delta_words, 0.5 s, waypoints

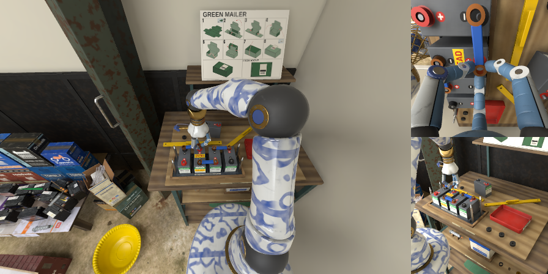R -30 557 454, 1 100 0, 47 0 88, 16, tips 0 -16 145, 15 9 146, -13 7 145. Base. Camera 1549, 0 74 67, 100 0 0

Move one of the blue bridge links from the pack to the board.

R right 12 up 15 away 13 ccw 1 close 15t500508496i489494494m509494495 B500500500
